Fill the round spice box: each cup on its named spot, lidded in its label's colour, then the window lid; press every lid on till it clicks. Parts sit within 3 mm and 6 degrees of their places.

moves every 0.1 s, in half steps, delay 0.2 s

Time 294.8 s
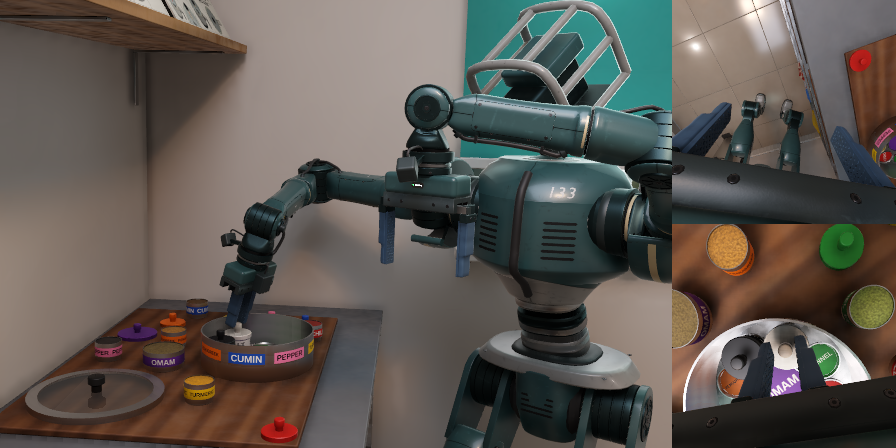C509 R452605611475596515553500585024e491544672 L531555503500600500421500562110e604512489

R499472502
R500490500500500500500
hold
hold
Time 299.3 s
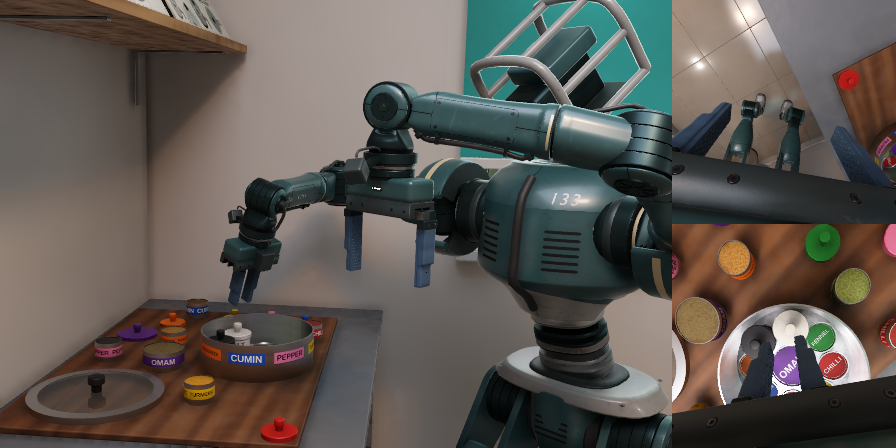C509 R455596606478596519565500576024e504544661 L517555487500600500432500573110e586512462

B509507492
B509506492
B508506491
B508507491
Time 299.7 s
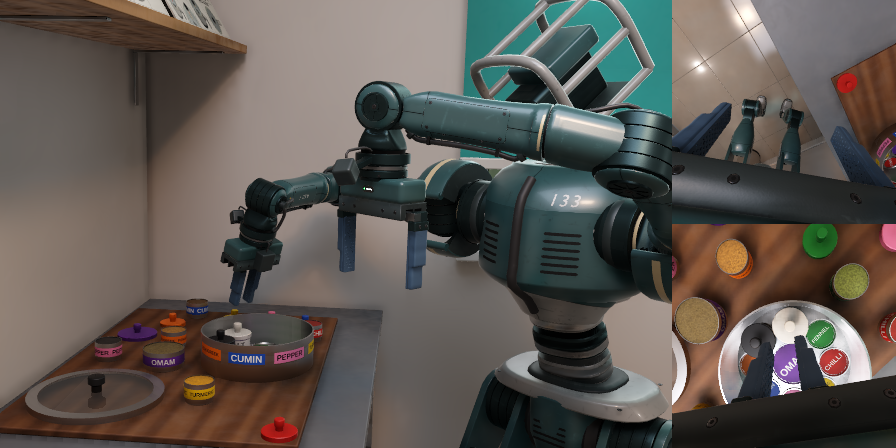C509 R456596605478596520567500574024e505544659 L514555485500600500433500575110e582512457

B508507492
B507506492
B507506492
B507506493
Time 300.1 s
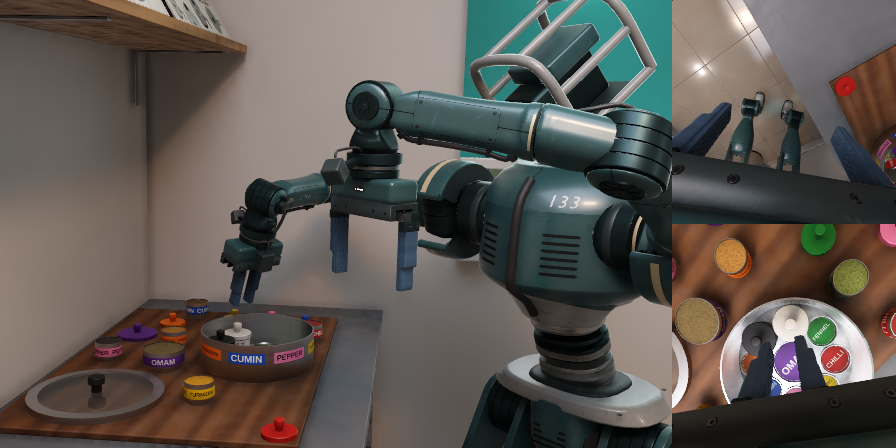C509 R456596604479596520569500572024e507544657 L511555483500600500435500576110e579512454

B507505494
B506505494
B506505494
B505504494
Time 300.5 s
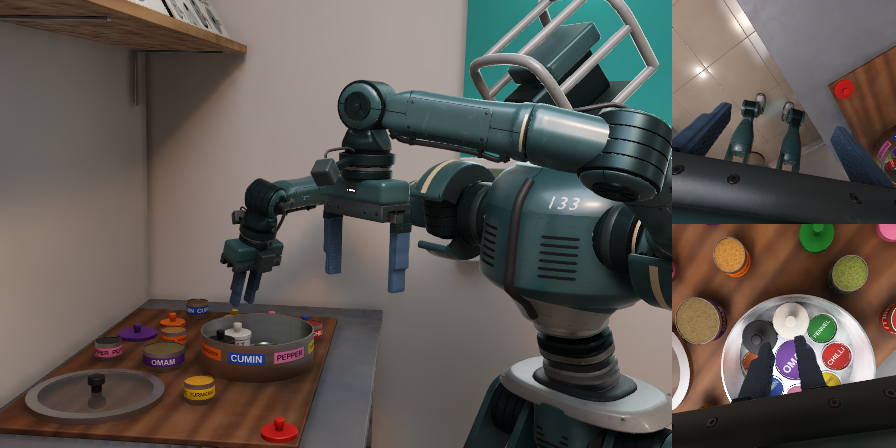C509 R456596604479596521571500571024e508544655 L509555481500600500437500578110e576512450

B504503495
B504503496
B504503496
B503503497
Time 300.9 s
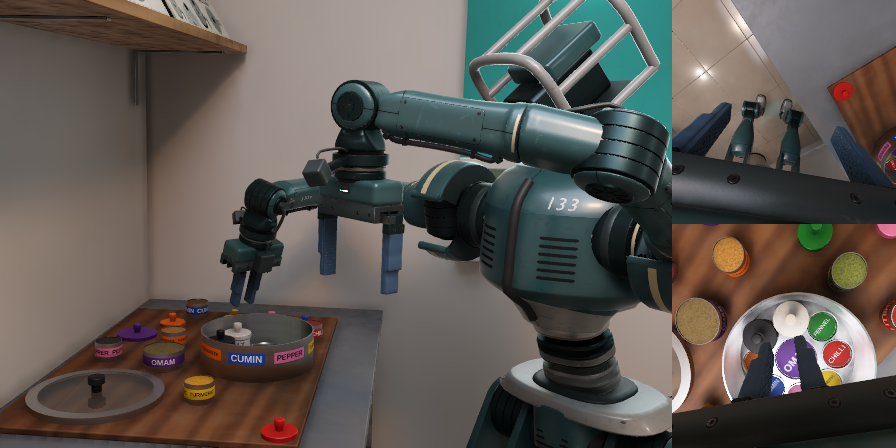C509 R457596603479596521572500570024e509544654 L507555480500600500438500579110e574512448

B502502498
B502501498
hold
hold
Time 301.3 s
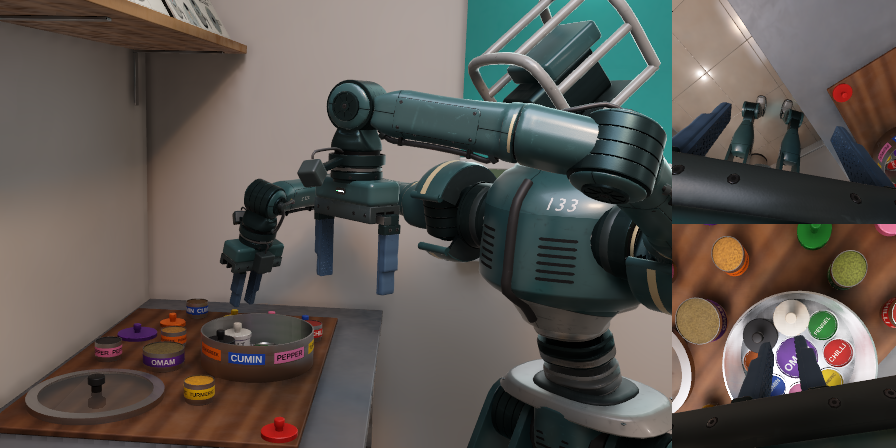C509 R457596603480596521572500569024e510544653 L506555479500600500439500579110e572512447

hold
hold
R492502520497502497512
R484504543493504495500
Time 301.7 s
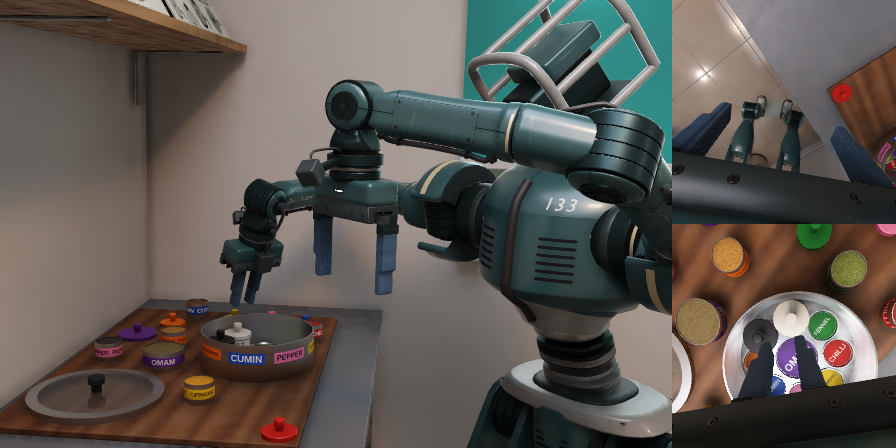C509 R457596603480596521573500569024e510544653 L506555479500600500439500579110e572512447

R477506566492506493500
R471506581490506492500
R469506587487506488500
R468506589487508488500
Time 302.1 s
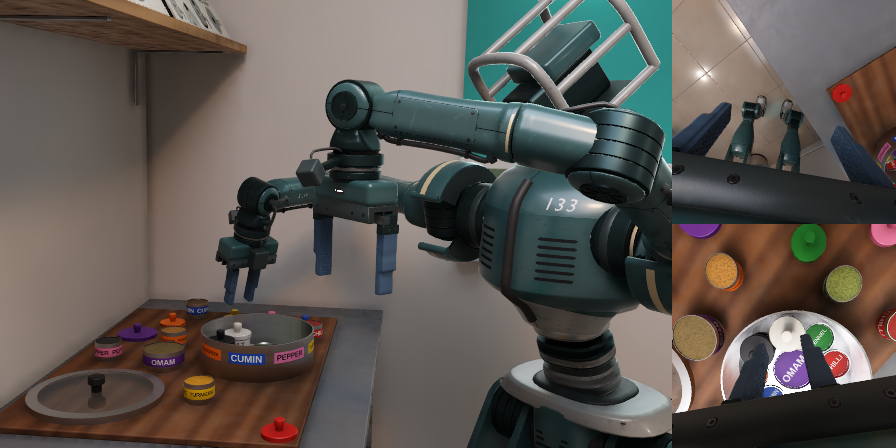C509 R453597614484597517575500566036e516542656 L506555479500600500439500579110e572512447

R468506589489508489500
R469512587489508491500e499510502
R474530574489506491500e491512496
R478548558489506491500
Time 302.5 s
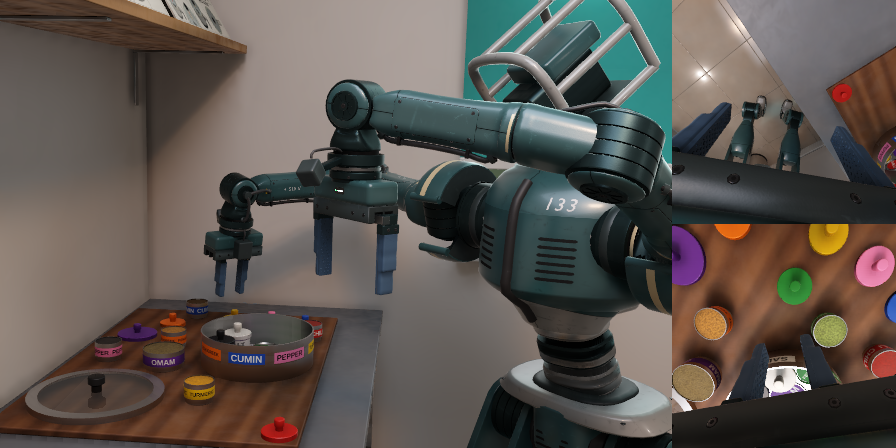C509 R446598633493599508579500562036e518542658 L506555479500600500439500579110e572512447

R488550534492506493500
R495538511495504496500
R501522503
hold
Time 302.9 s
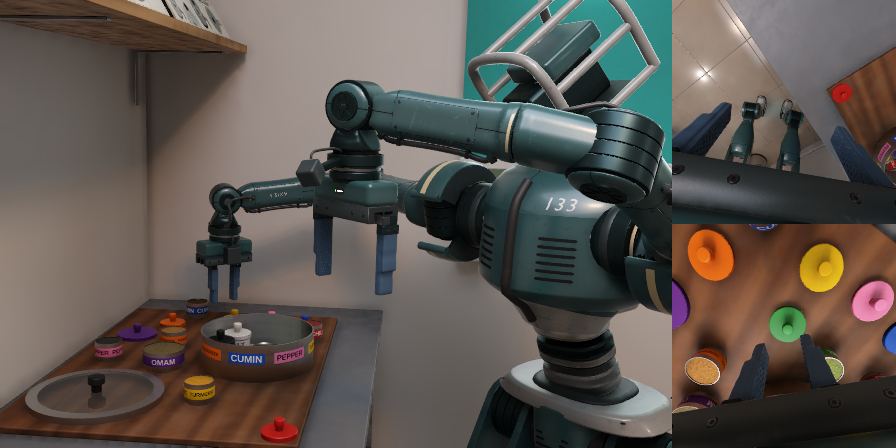C509 R442607644500600500581500558036e515543656 L506555479500600500439500579110e572512447

hold
hold
R502516501
R504534502
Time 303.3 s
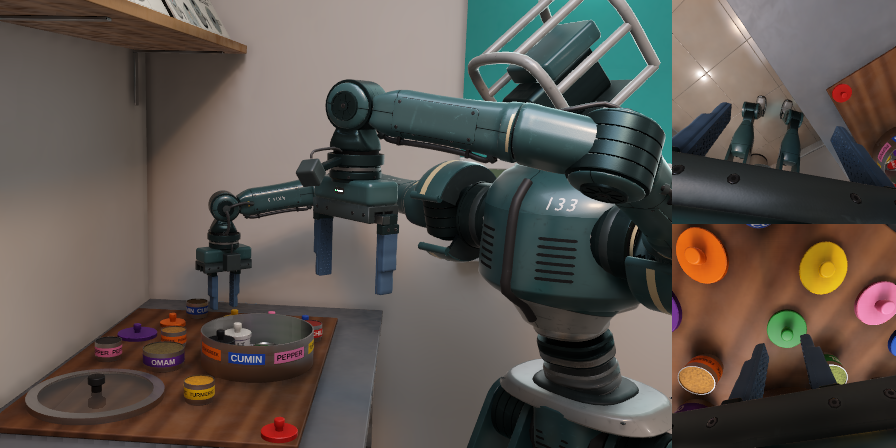C509 R442609644500600500581500558036e515543656 L506555479500600500439500579110e572512447

R504548502
R503550503500500500492
R502540501
R502526501
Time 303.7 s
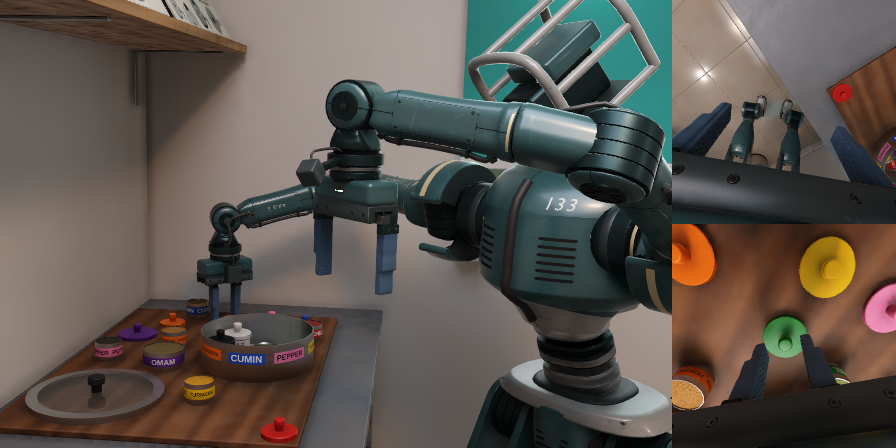C509 R443618644500600500581500558033e514543655 L506555479500600500439500579110e572512447

R500512500
R502508501501500498472
hold
hold
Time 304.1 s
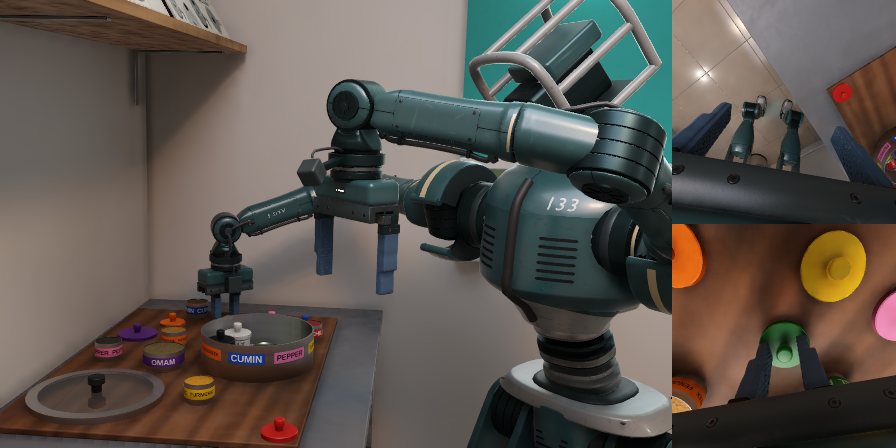C509 R443621644500600500582500558020e513543655 L506555479500600500439500579110e572512447

hold
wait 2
R501486503
R502458501
R505426498
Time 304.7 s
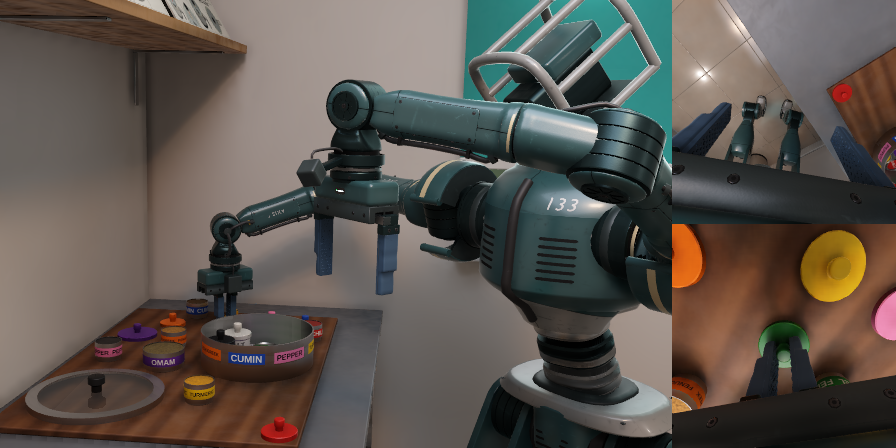C509 R443620644500600500581500558014e513543655 L506555479500600500439500579110e572512447

R517412496
R544430492500502500500e551490523
R568458487e565488526
R564482487e558488522
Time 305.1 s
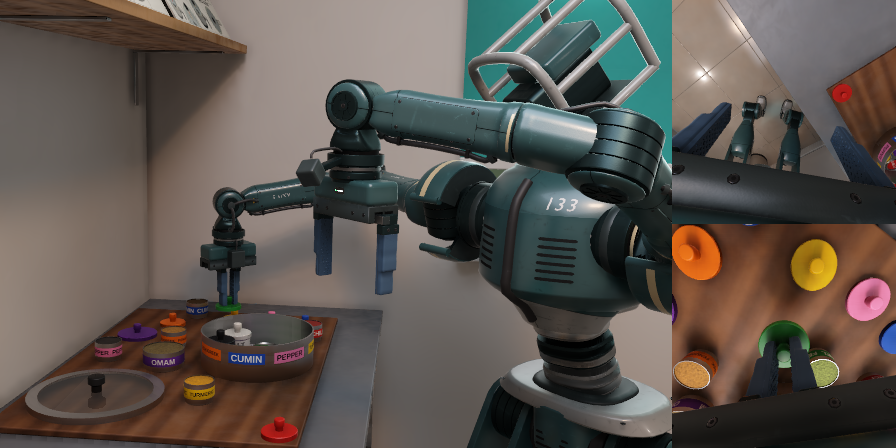C509 R448604643500600500582500558014e520541659 L506555479500600500439500579110e572513447

R545494490e538494513
R522502494
hold
hold
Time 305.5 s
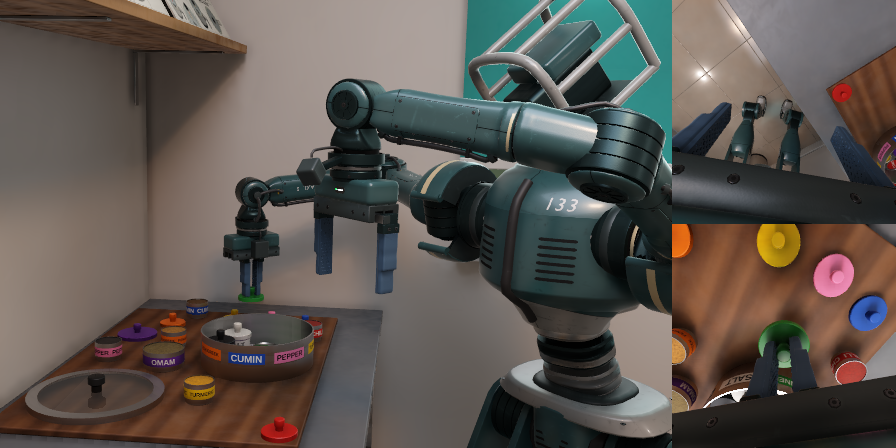C509 R458602641500600500582500557014e529540662 L506555479500600500439500579110e572512447

R500500500
R503502499
R508508490505500504500
R515516480510500508500
R520524473513500512500
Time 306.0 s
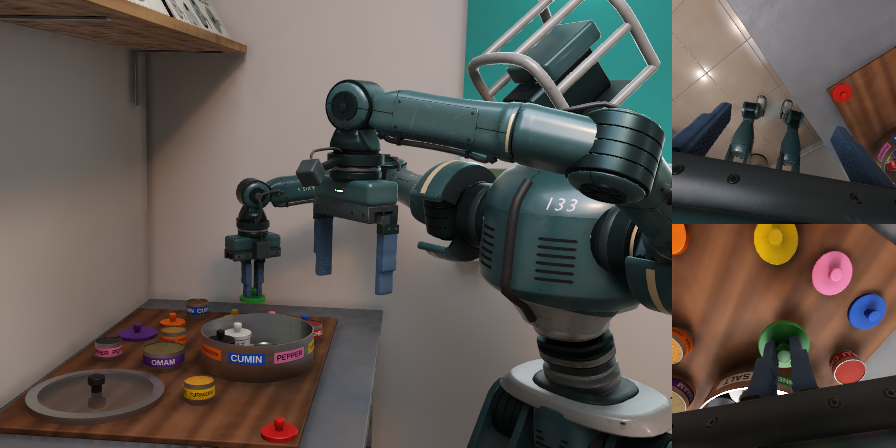C509 R458602641500600501582500557014e530539662 L506555479500600500439500579110e572512447

R520528472513500512500
R515528480510500508500
R508524490
R503520497
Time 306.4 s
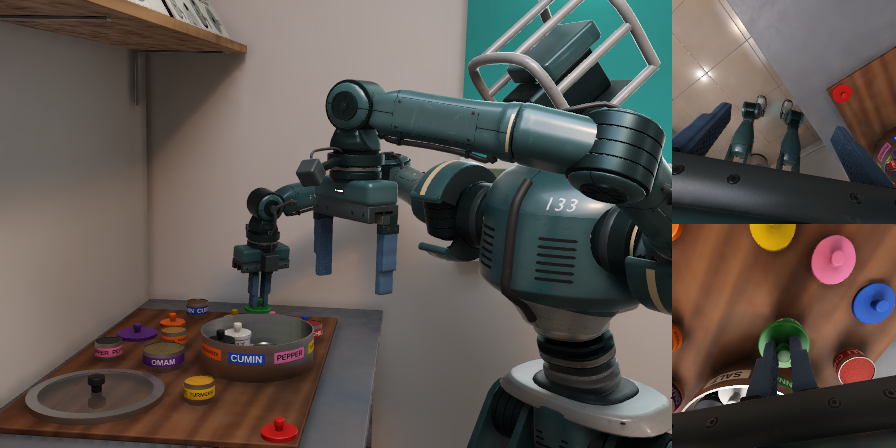C509 R462608635492599510582500557014e532538662 L506555479500600500439500579110e572512447

R500518500
R496510505
R495504507499500497500
R495506507489500491500
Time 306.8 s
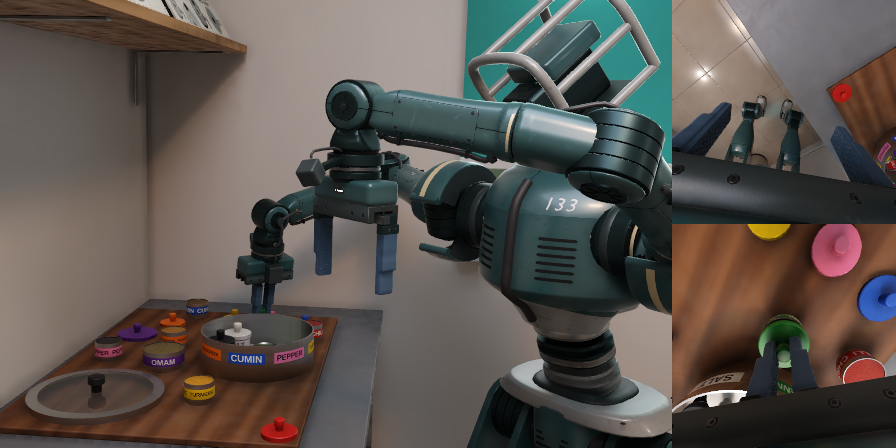C509 R463612635492599511582500557014e531538662 L506555479500600500439500579110e572512447

R496510505478500485500
R498514504483500489500
R499520502
R499528502
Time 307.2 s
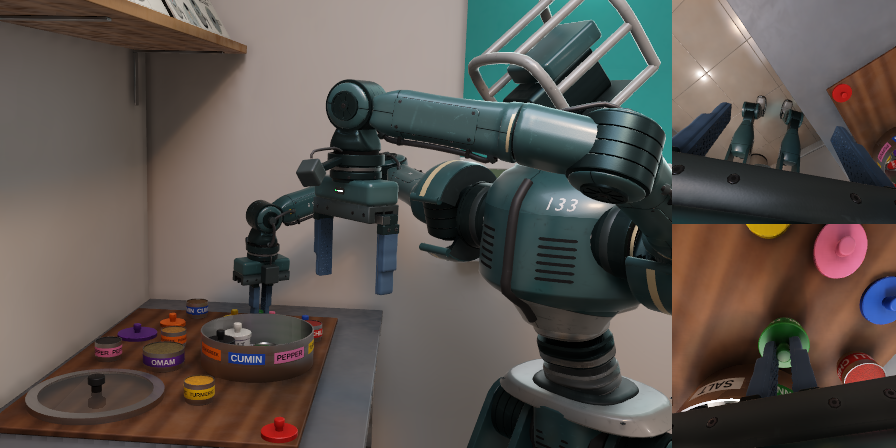C509 R462613636499600501582500557014e529539662 L506555479500600500439500579110e572512447

R499534502
hold
hold
R499518502e502508501
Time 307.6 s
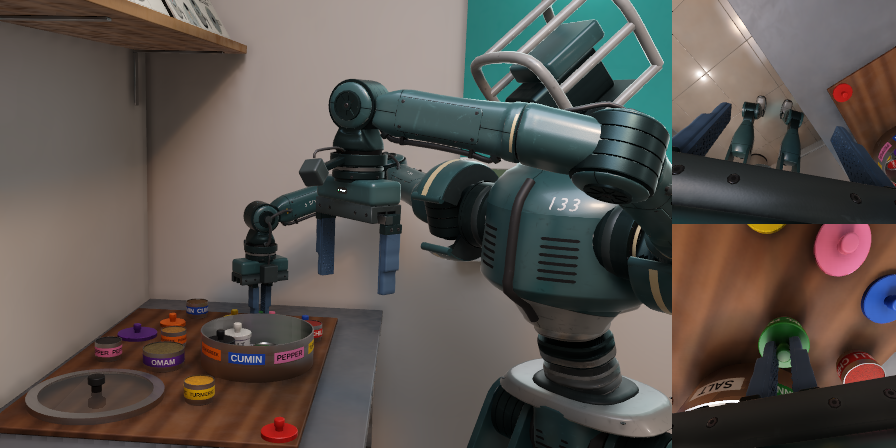C509 R462613636499600500582501557014e529538662 L507555478499600500439500579110e572512447

R500498500e506508502
R500472500
R500442500
R503420499
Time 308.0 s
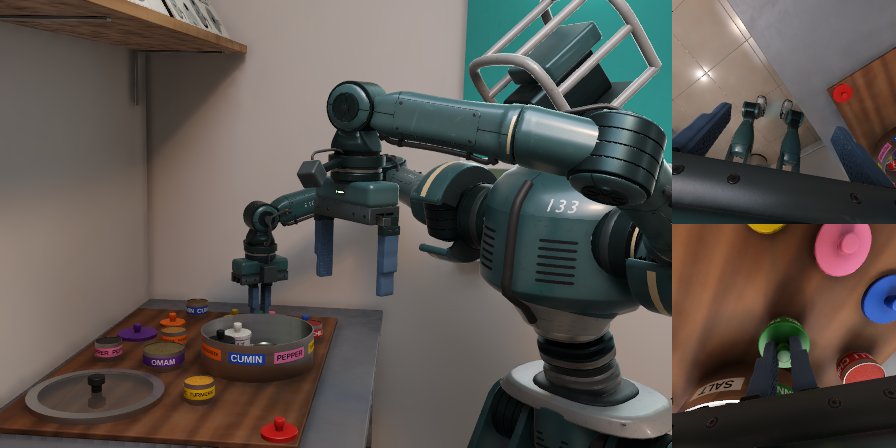C509 R462612636500600500582500557014e530539662 L506555479500600500439500579110e572513447

R502414494
R506428470
R512450440500502500500e484506496
R517474421e478512495
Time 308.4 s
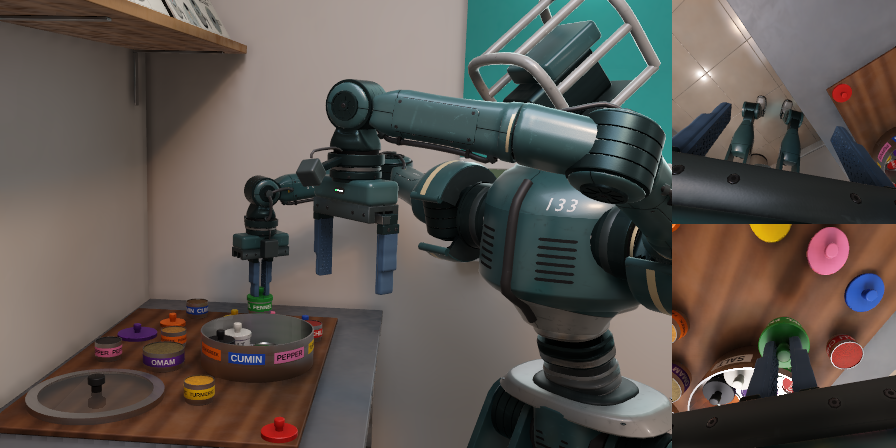C509 R463596635499600500582501557014e532538662 L506555479500600500439500579110e572512447

R518492419
R514500434
R509502456
R505500478
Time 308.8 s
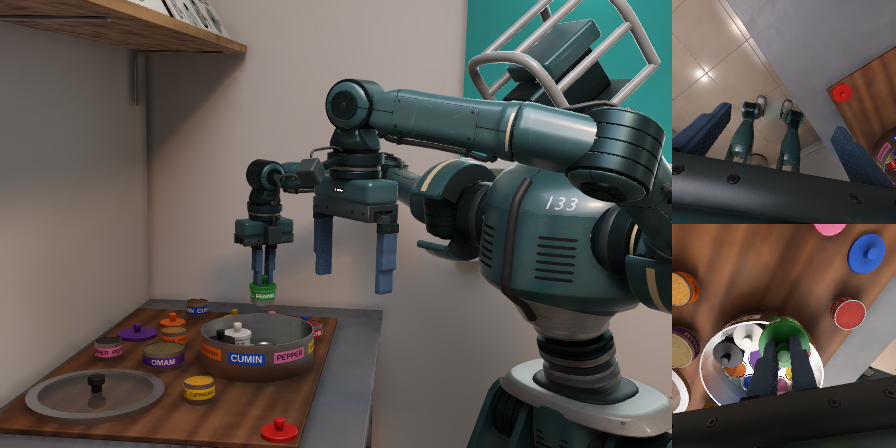C509 R466591618499600500582500557014e527539661 L506555479500600500439500579110e572512447

hold
R500500500
hold
R500504500
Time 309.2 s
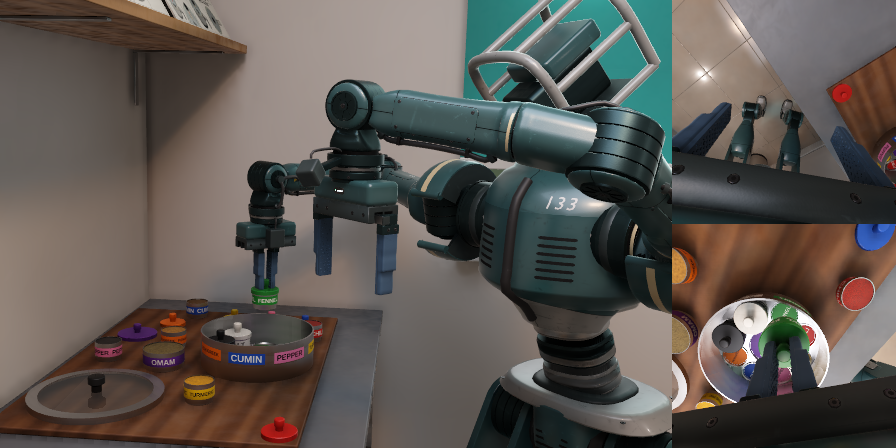C509 R467591614500600500582500557014e525540661 L506555479500600500439500579110e572512447

R500520500
R500538500
R500554500
R501564498
R503560499
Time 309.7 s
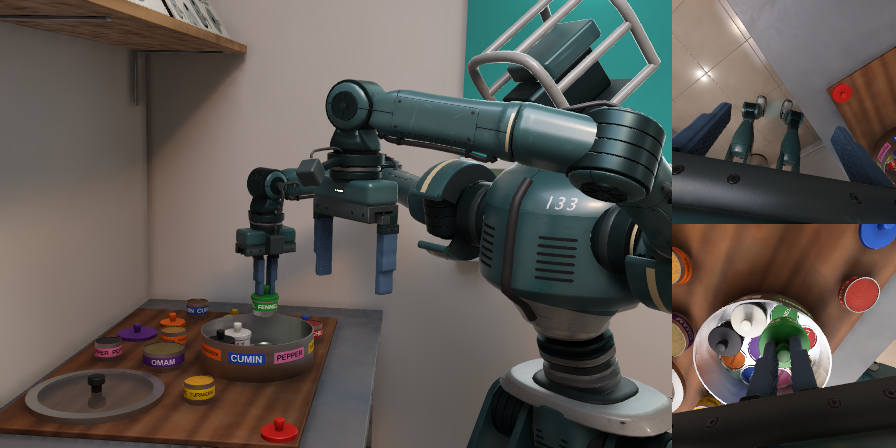C509 R467597614500600500582500557014e525539660 L506555479500600500439500579110e572512447

R502548501
R501534503
R499524502
R498518499
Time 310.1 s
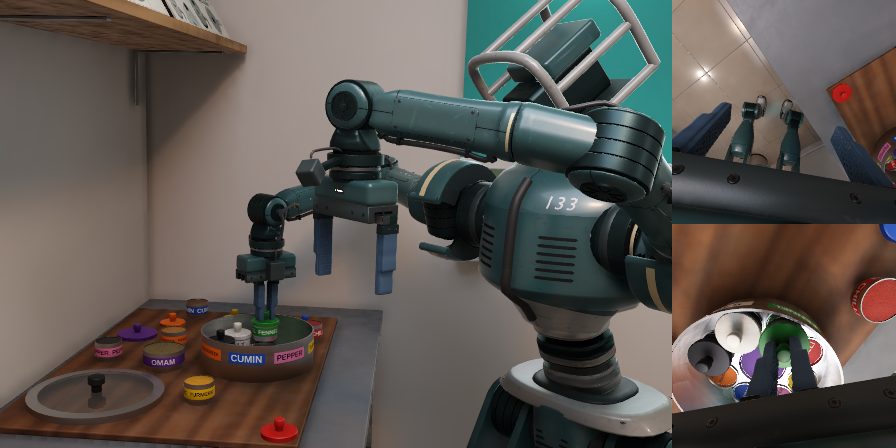C509 R467609614500600500582500557014e524539660 L506555479500600500439500579110e572512447

R498514499
hold
hold
hold
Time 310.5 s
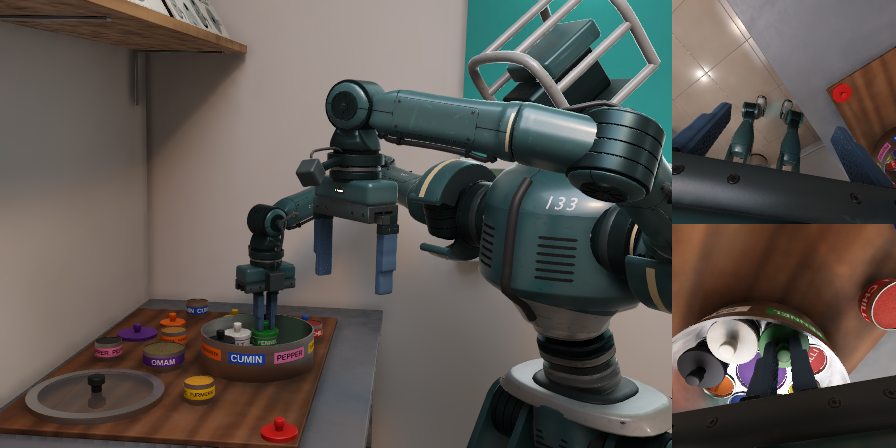C509 R467612614500600500583500557014e523539660 L506555479500600500439500579110e572512447

R499502502500500500510
hold
hold
R500502500
R500488500e504508502
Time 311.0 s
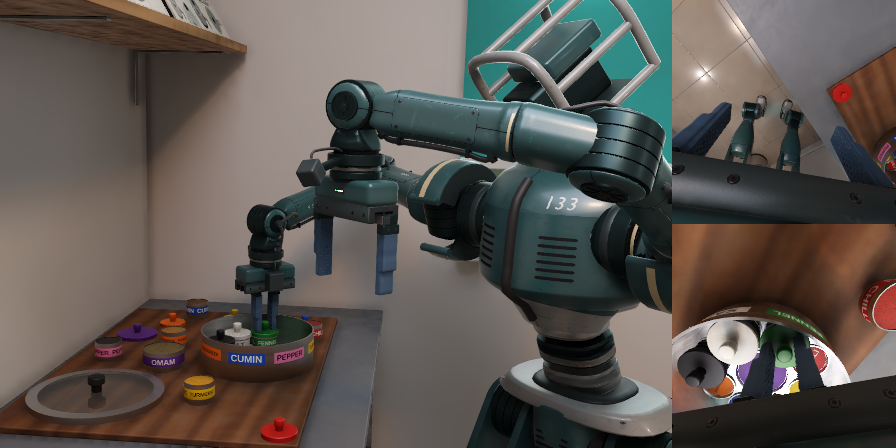C509 R467612614500600500582500557024e523539660 L506555479500600500439500579110e572512447

R500464500
R502444486
R506436459500498500500
R509450430
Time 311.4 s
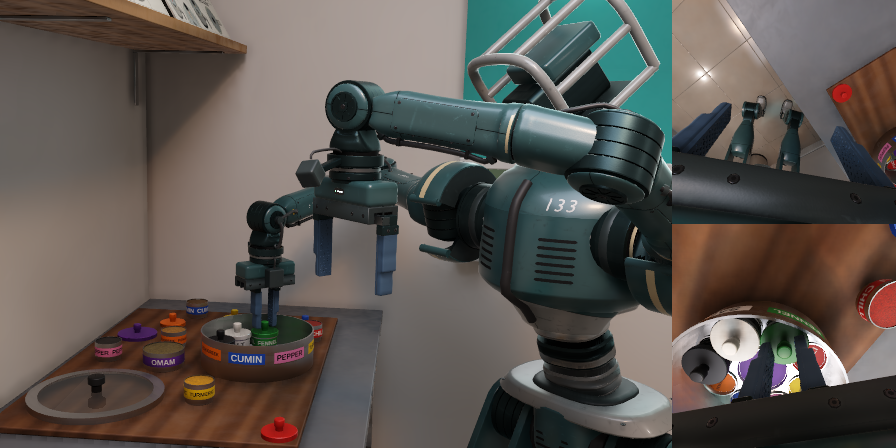C509 R467607614500600500582500557024e524540660 L506555479500600500439500579110e572513447

R514476408
R516496398498498499512
R515500394
R515500394500498500500
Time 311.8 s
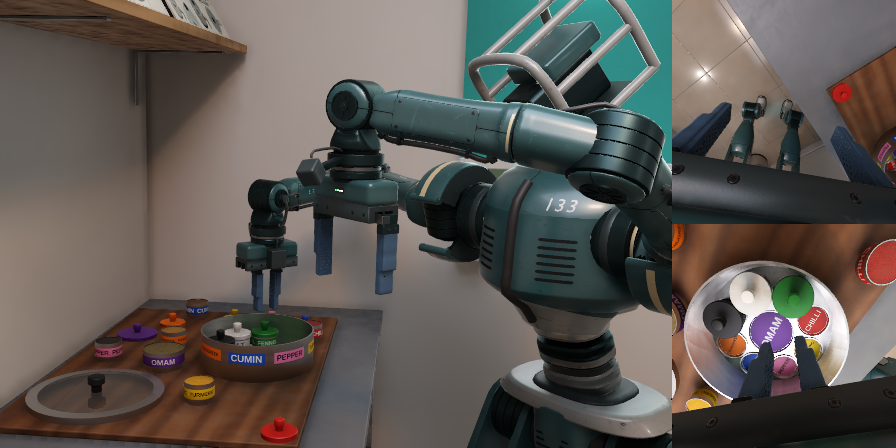C509 R469599598500600500582500558024e513542655 L506555479500600500439500579110e572513447

R517500395500498500500
R515500396
R515500394498498499500e427522425
R515500394
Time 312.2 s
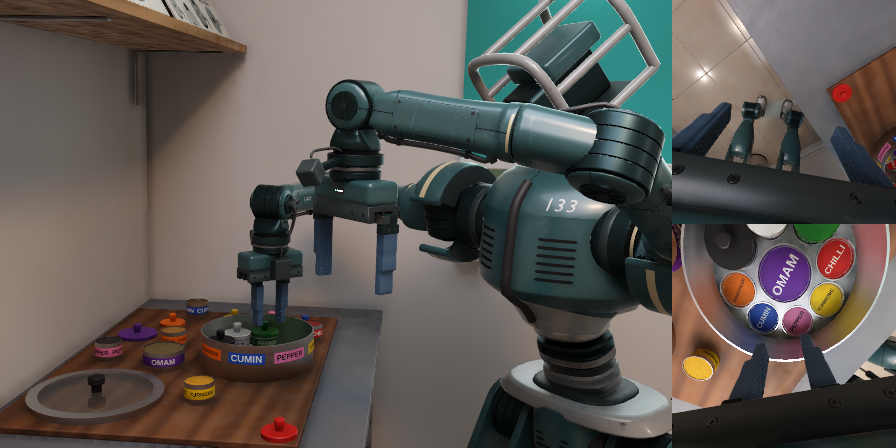C509 R472599575500600501581500559036e497549642 L506555479500600500439500579110e572513447

R516500396
R517500395499498502500
R515500394
R515500396500498500500
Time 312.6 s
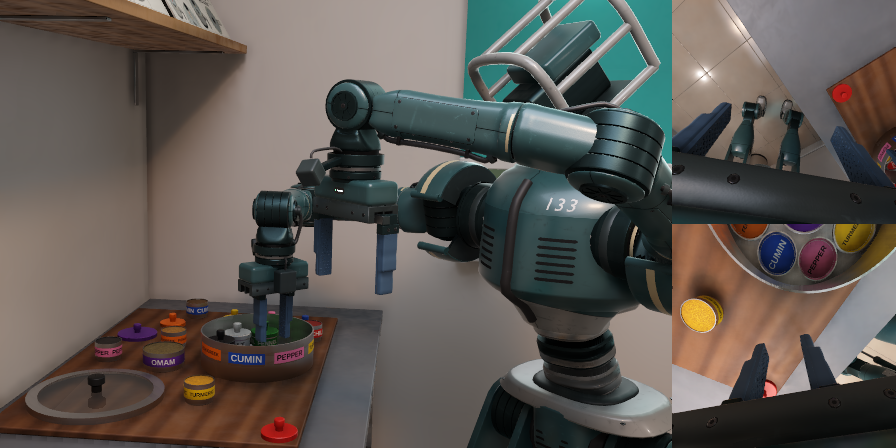C509 R476599552500600500580500560036e483553622 L506555479500600500439500579110e572512447

R517500395
R517512401498498499500e480508401
R513532410e489512416
R509544437497498501500
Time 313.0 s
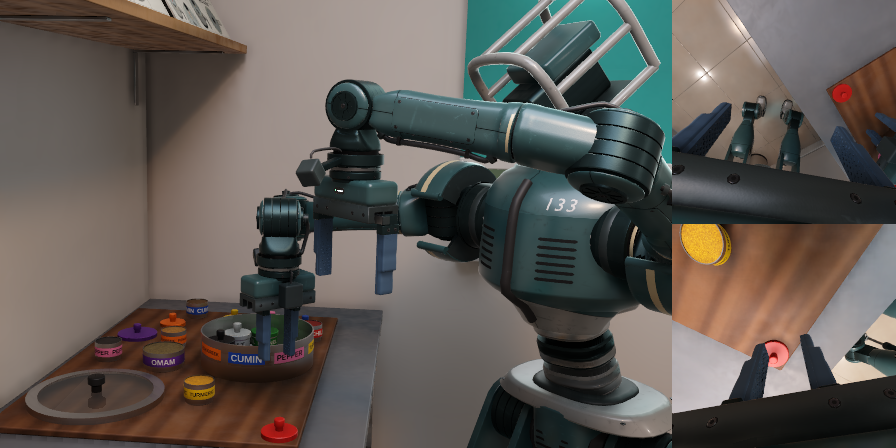C509 R479599528500600501579499561036e476556599 L506555479500600500439500579110e572512447

R505548467
R501536492500498500500
hold
R500502500
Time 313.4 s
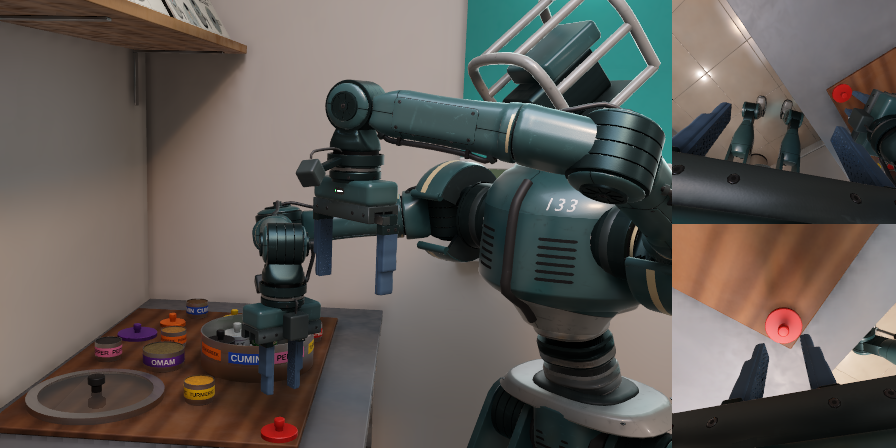C509 R481608517500600500579500562036e476559591 L506555479500600500439500579110e572512447

hold
hold
R499518502
R499536502
R497548501
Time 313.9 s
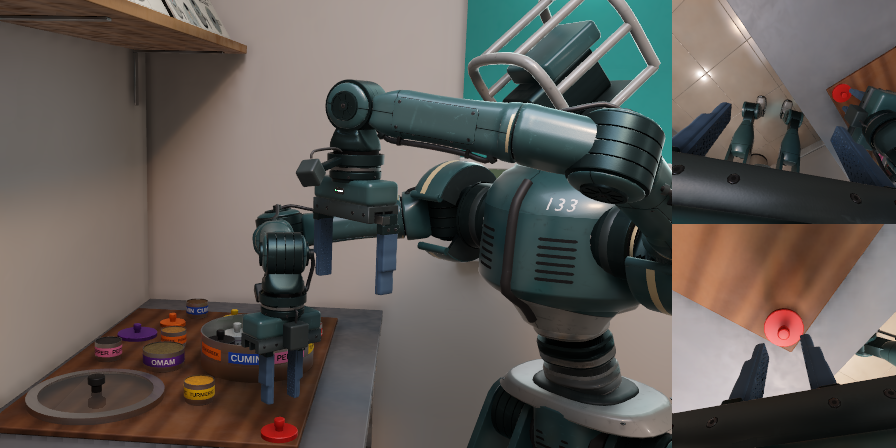C509 R481609517500600500578500562036e476560591 L506555479500600500439500579110e572512447

R499550502500500500492
R499540502
R500526500
R500514500
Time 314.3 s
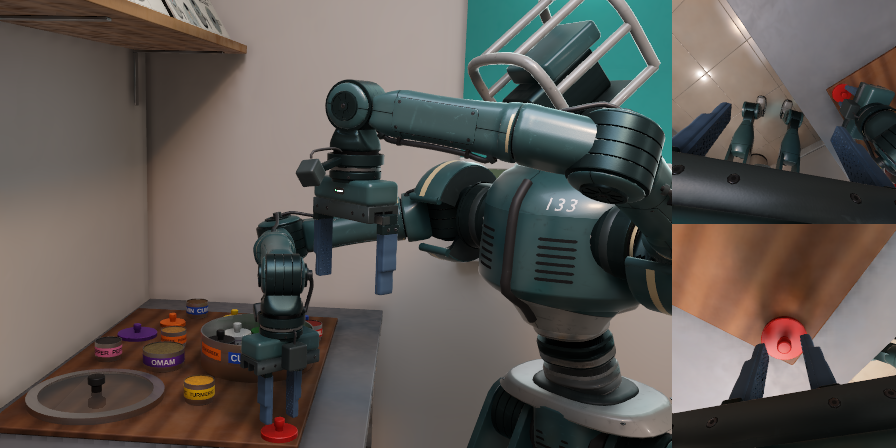C509 R480620517500600501578500562030e477564592 L506555479500600500439500579110e572512447

hold
hold
R500506500500500500472
hold
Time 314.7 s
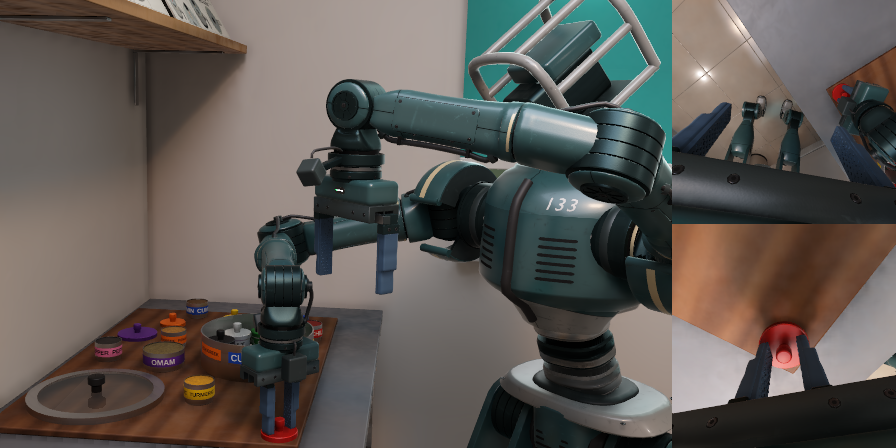C509 R480621517500600500579500562028e477565592 L506555479500600500439500579110e572512447

hold
hold
hold
hold
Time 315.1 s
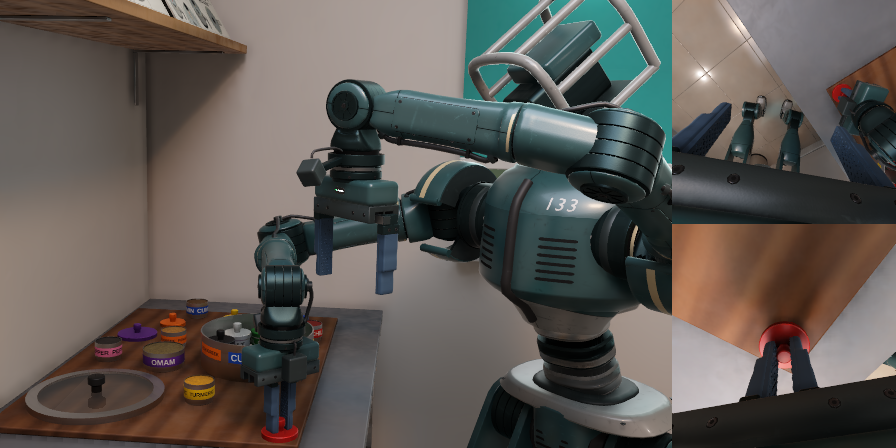C509 R480621517500600500578500562014e477565592 L506555479500600500439500579110e572512447

R500480500
R500450500
R498416504
R499402513
R502420544
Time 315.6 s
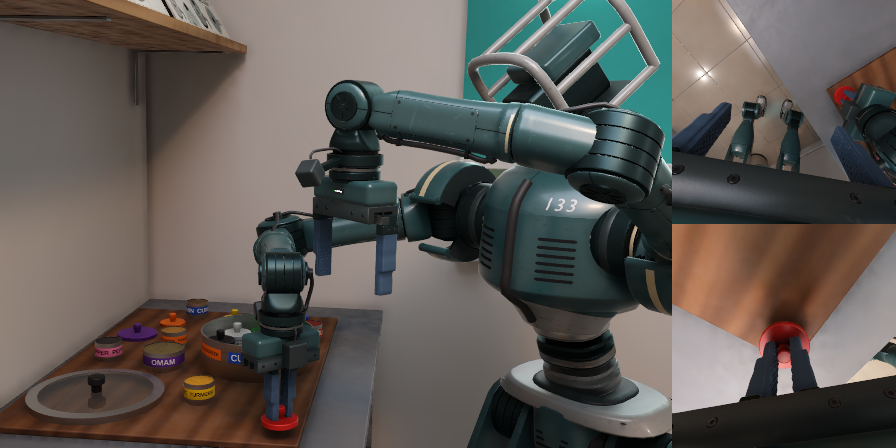C509 R480611518500600500579500562014e476561592 L506555479500600500439500579110e572512447

R502448579
R502476600
R504492607
R503500609
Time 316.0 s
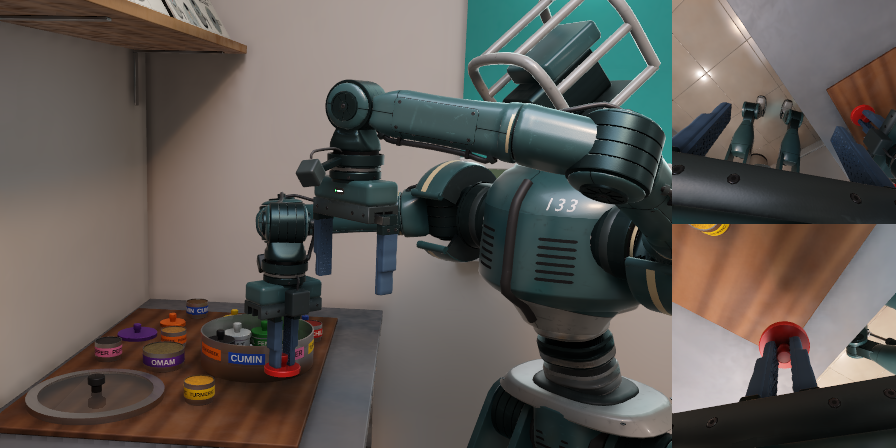C509 R481598532500600500578501562014e477555606 L506555479500600500439500579110e572512447

R503502609
R503502609
R502502611
R502500611
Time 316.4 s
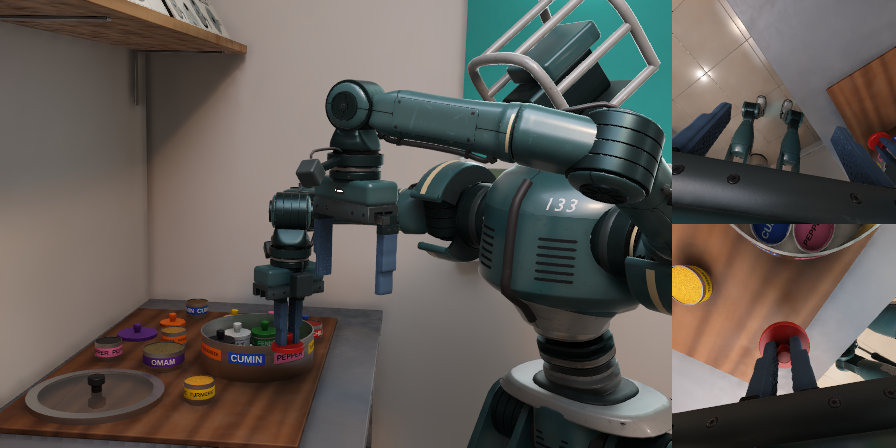C509 R481598556500600500578501562014e487552631 L506555479500600500439500579110e572512447

R503500609
R503500609
R503500609e603466570
R502502611e605472556
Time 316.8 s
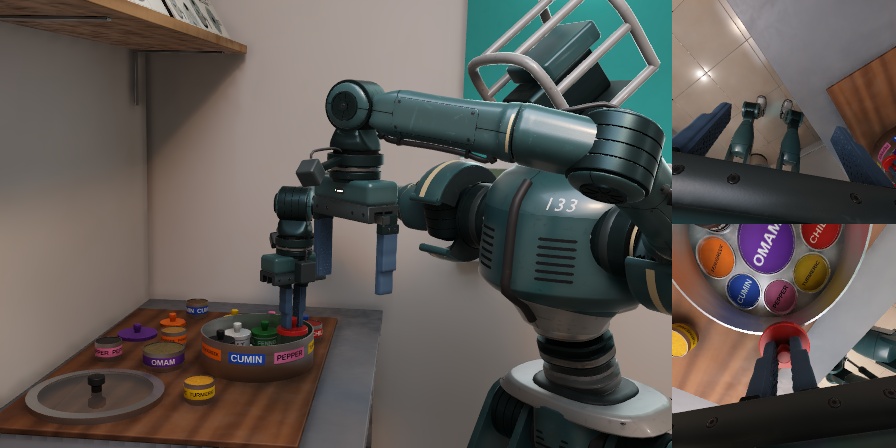C509 R482598580499600499578501562014e507544651 L506555479500600500439500579110e572512447

R502500611e607476546
R502500611503500499500
R503500609
R503500609
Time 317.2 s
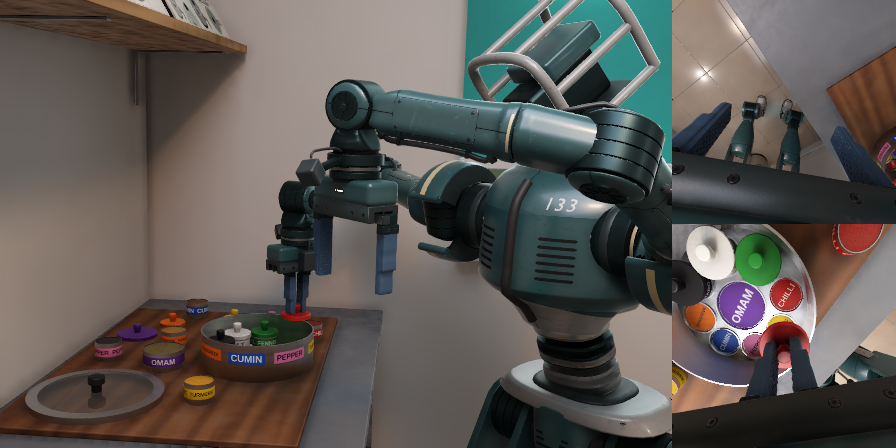C509 R483599605500600500578500562014e531538662 L506555479500600500439500579110e572512447

R502500611e583492512
R503502609
R502506600
R502514574
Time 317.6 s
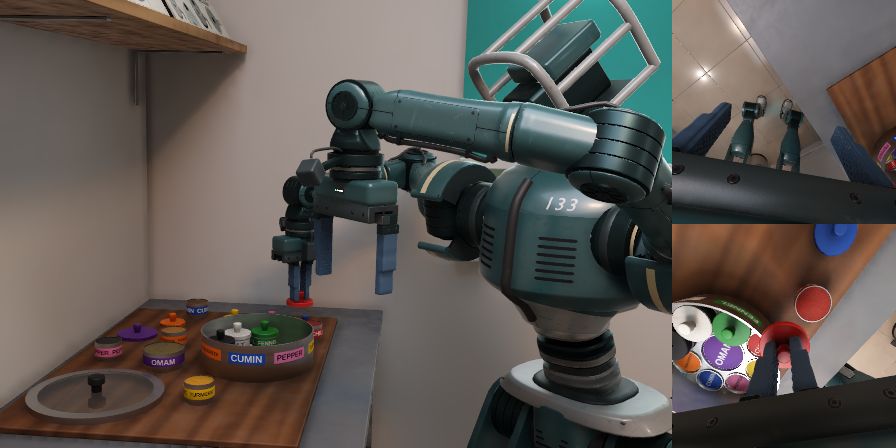C509 R484599629500600499579501562014e549535665 L506555479500600500439500579110e572512447

R501520546
R500516522
hold
hold
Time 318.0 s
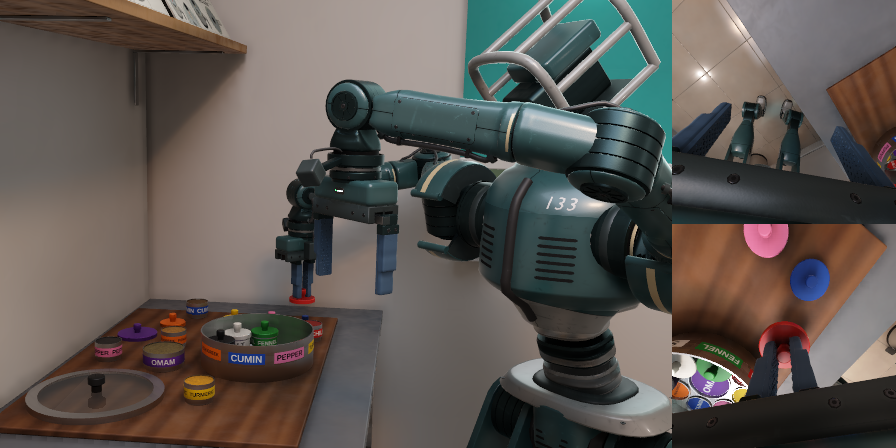C509 R484602640500600500578500562014e554535665 L506555479500600500439500579110e572512447

hold
hold
R507508488505500504500
R515518478510500508500
R522524472513500510500e513502501
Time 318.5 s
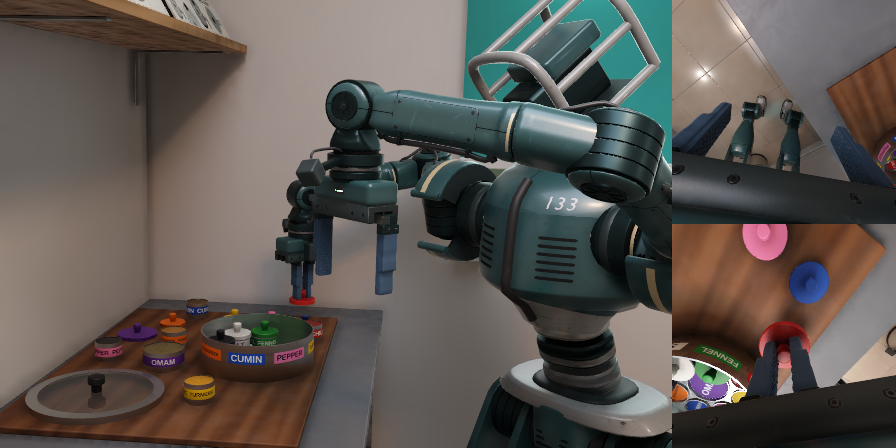C509 R485603639499600501579500562014e554534665 L506555479500600500439500579110e572512447

R524526473513500512500e510500497
R517526479508500507500e504498500
R509524489503500503500
R502520496
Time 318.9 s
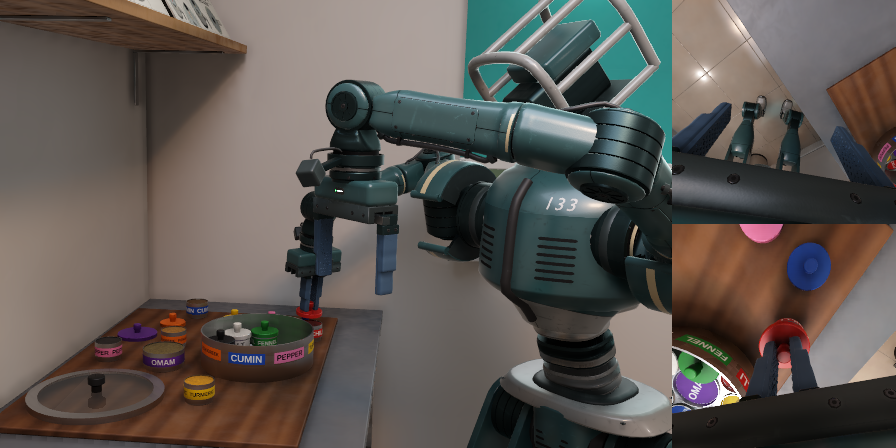C509 R489608634492599510579500562014e556534665 L506555479500600500439500579110e572512447

R500516500
R498510504
R495504507499500497500
R495506507489500489500
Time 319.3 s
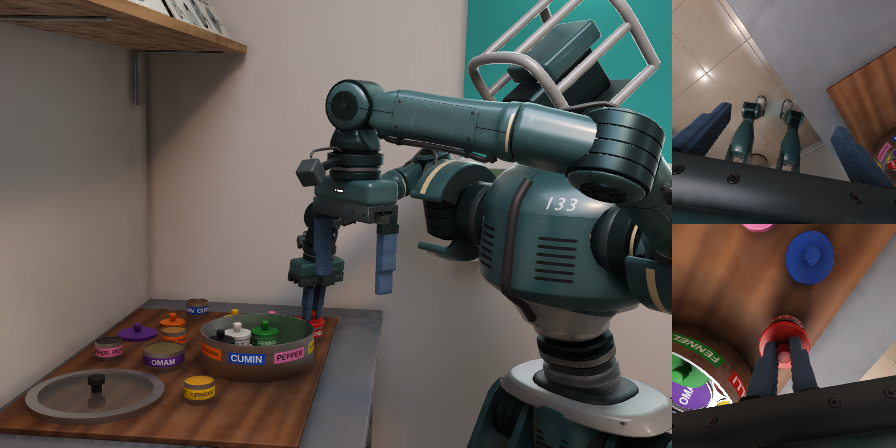C509 R489612634491599510579500562014e555534665 L506555479500600500439500579110e572512447

R496510505481500484500
R497518503483500489500
R497526501
R496534500497498501500
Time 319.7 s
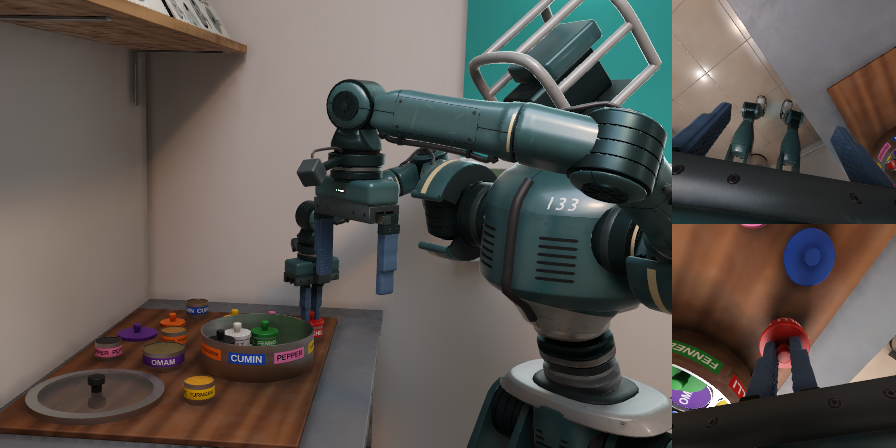C509 R489612635501600501579499561014e552535665 L506555479500600500439500579110e572512447

R496540500
R497540501
hold
hold
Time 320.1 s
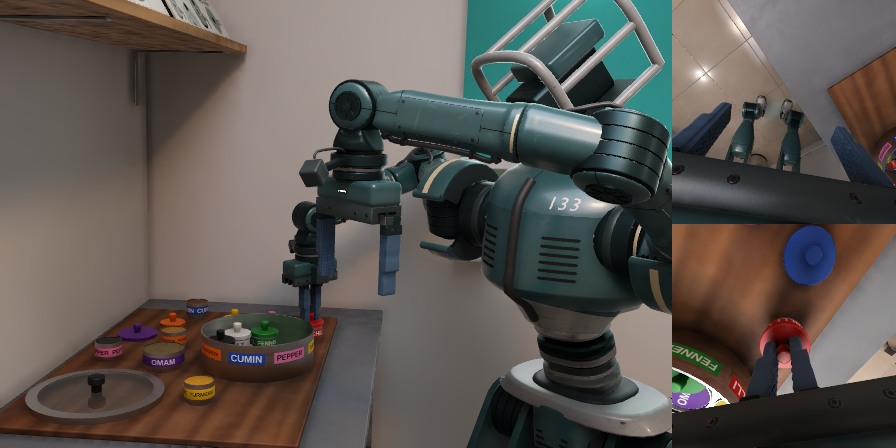C509 R489613634502600502579497562014e551535665 L507555478500600500439500579110e572512447

R497520501e511510500
R498500499e517508500
R498472499e523500501
R499440497e520492499
R499414491500502500500e515488500
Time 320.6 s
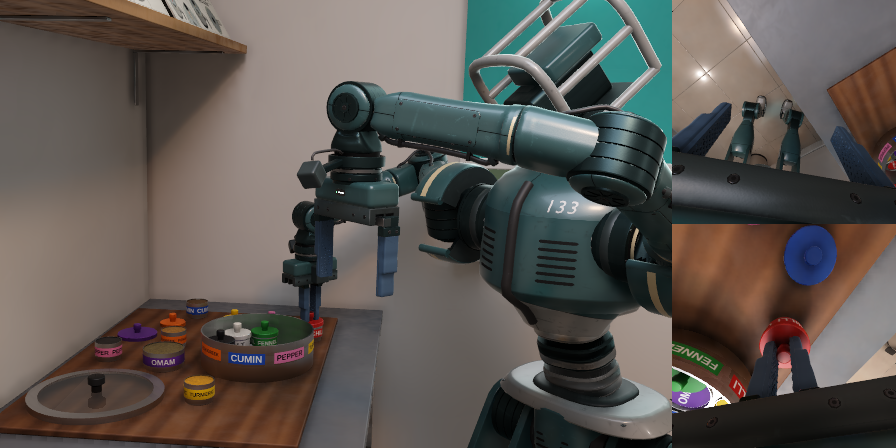C509 R489612634501600500578499562014e554536665 L506555479500600500439500579110e572513447

R493410480500502500500e498490499
R483432452500502500500
R473460422500502500500
R467482407
